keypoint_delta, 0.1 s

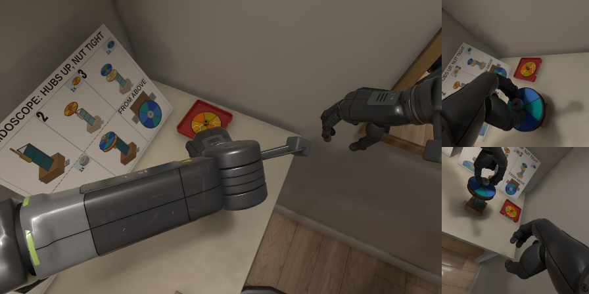R 233 449 267, 0 100 0, -83 0 56, 33, tips 15 23 124, 23 71 126, 6 70 125, -10 40 66, -22 39 60. L -5 488 232, 0 100 0, 33 0 -94, 26, tips 16 -26 124, 24 -68 126, 6 -68 126, -10 -41 65, -21 -40 58. Base. Camera 691, -1 87 49, 100 1 0

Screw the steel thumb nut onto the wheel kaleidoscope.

R501500500495500503503500498t500500500i500500500m500500500r500499499l500500500 L501500500522499511478499492t500500500i500500500m500500500l500500500 B500500500
